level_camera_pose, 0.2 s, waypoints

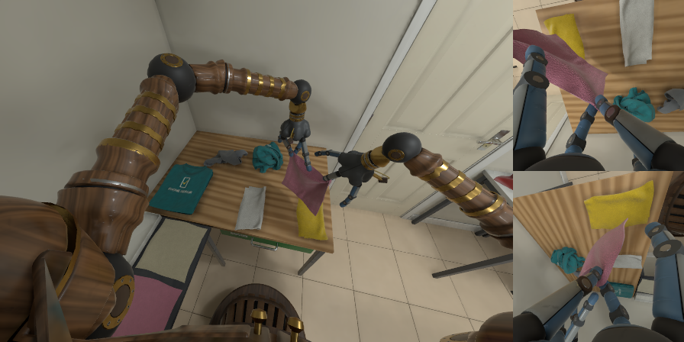R 307 563 445, -30 89 33, -88 -12 -45, 0, tips 0 -4 181, 115 0 177, -7 12 182, -116 0 177. L 171 564 601, 6 100 -6, -90 2 -44, 0, tips 0 4 181, 126 0 173, -2 -14 183, -115 0 177. Base. Head 11 49. Camera 1673, 0 76 65, 100 0 0
R577641361470589533412488455000t500500500i500500500m500500500r500500500 L543641400506600494410502456000t500500500i500500500m500500500r500500500 B500500500 E500500

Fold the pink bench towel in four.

R573642358475591534407488465000t500514493i501500500m508478487 L544642400504600494406502466000t500485492i501500499m502524486r499500500
